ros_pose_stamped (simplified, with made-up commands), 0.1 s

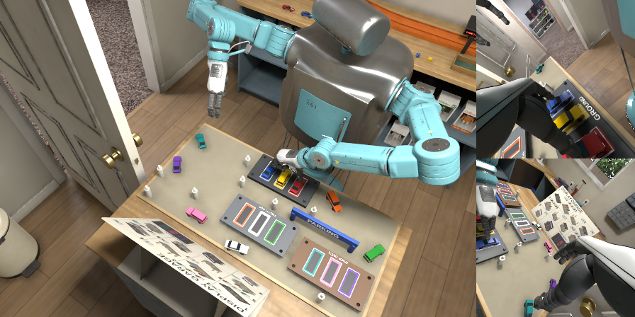R 403 -250 1110, 0 0 -100, 90 44 0, 80, tips 15 0 124, 21 94 125, 4 94 125. L 372 12 930, 0 0 -100, -10 99 0, 69, tips 15 11 124, 16 -103 125, 6 -45 77. Base. Camera 1009 279 1910, -48 -35 -81, -62 79 2
right_pose: {position: {x: 0.4028, y: -0.2496, z: 1.1103}, orientation: {x: -0.531, y: -0.848, z: 0.001, w: 0.001}}
right_gripper: {position: 0.0795}
right_thumb: {thumb_x: 0.0154, thumb_y: -0.0004, thumb_z: 0.1244}
right_index: {index_x: 0.0213, index_y: 0.0942, index_z: 0.1253}
right_middle: {middle_x: 0.0039, middle_y: 0.0940, middle_z: 0.1254}
left_pose: {position: {x: 0.3724, y: 0.0123, z: 0.9303}, orientation: {x: 0.050, y: -0.999, z: 0.001, w: 0.001}}
left_gripper: {position: 0.0692}
left_thumb: {thumb_x: 0.0154, thumb_y: 0.0107, thumb_z: 0.1235}
left_index: {index_x: 0.0157, index_y: -0.1025, index_z: 0.1248}
left_middle: {middle_x: 0.0062, middle_y: -0.0446, middle_z: 0.0774}
base: {forward: 0.0000, left: 0.0000, turn_left: 0.000}

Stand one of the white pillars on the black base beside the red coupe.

right_pose: {position: {x: 0.4026, y: -0.2499, z: 1.1102}, orientation: {x: -0.531, y: -0.848, z: 0.001, w: 0.001}}
right_gripper: {position: 0.0797}
right_thumb: {thumb_x: 0.0155, thumb_y: -0.0009, thumb_z: 0.1244}
right_index: {index_x: 0.0213, index_y: 0.0944, index_z: 0.1253}
right_middle: {middle_x: 0.0040, middle_y: 0.0942, middle_z: 0.1254}
left_pose: {position: {x: 0.3725, y: 0.0123, z: 0.9300}, orientation: {x: 0.050, y: -0.999, z: 0.001, w: 0.001}}
left_gripper: {position: 0.0704}
left_thumb: {thumb_x: 0.0155, thumb_y: 0.0110, thumb_z: 0.1233}
left_index: {index_x: 0.0155, index_y: -0.1029, index_z: 0.1242}
left_middle: {middle_x: 0.0061, middle_y: -0.0432, middle_z: 0.0748}
base: {forward: 0.0000, left: -0.0001, turn_left: 0.000}
